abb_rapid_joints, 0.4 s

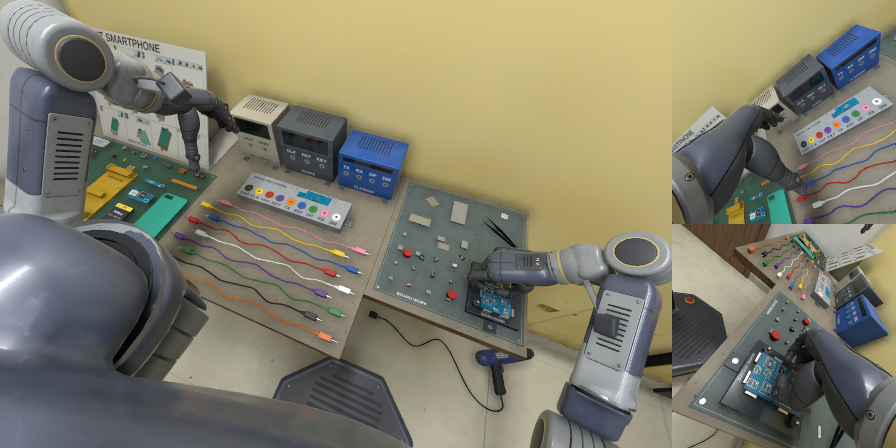R joints 44 29 -36 94 62 -113 -74, 409 -192 20, 0 4 -100, -1 100 4, 9, tips 17 30 106, 17 64 108, 7 43 73, -10 40 64, -21 39 58. L joints 85 69 -46 114 73 -102 12, 390 393 235, 0 0 -100, -100 0 0, 96, tips 15 12 123, 21 -106 124, 4 -106 125, -13 -107 122, -28 -104 102. Torso joints 523. Base. Camera 99 28 570, 52 21 -83, 37 -93 0
T_ROB_R: MoveAbsJ [43.9,28.6,-36.1,94.5,61.5,-112.7,-74.4], vmax, fine, tool0;
T_ROB_R: g_MoveTo 9.2;
T_ROB_R: Set_thumb [17.4,29.6,106.1];
T_ROB_R: Set_index [17.5,64.4,108.0];
T_ROB_R: Set_middle [6.6,43.2,73.4];
T_ROB_R: Set_ring [-9.8,40.2,64.1];
T_ROB_R: Set_little [-21.0,39.3,58.1];
T_ROB_L: MoveAbsJ [85.0,68.8,-45.7,113.6,73.5,-101.9,11.7], vmax, fine, tool0;
T_ROB_L: g_MoveTo 96.0;
T_ROB_L: Set_thumb [15.0,12.0,123.1];
T_ROB_L: Set_index [21.1,-105.7,124.2];
T_ROB_L: Set_middle [4.0,-106.2,125.3];
T_ROB_L: Set_ring [-12.5,-106.9,121.5];
T_ROB_L: Set_little [-28.2,-104.4,102.2];
Set_torso [523.1];
Set_base [0.0,0.0,0.0];

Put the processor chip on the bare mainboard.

T_ROB_R: MoveAbsJ [47.0,31.7,-42.4,94.6,65.8,-111.0,-74.0], vmax, fine, tool0;
T_ROB_R: g_MoveTo 9.6;
T_ROB_R: Set_thumb [17.3,29.5,106.1];
T_ROB_R: Set_index [17.7,64.9,107.2];
T_ROB_R: Set_middle [6.6,43.2,73.9];
T_ROB_R: Set_ring [-9.8,40.2,66.1];
T_ROB_R: Set_little [-21.1,39.6,59.6];
T_ROB_L: MoveAbsJ [85.0,68.9,-45.7,113.5,73.6,-101.9,11.7], vmax, fine, tool0;
Set_base [-0.1,0.0,0.0];
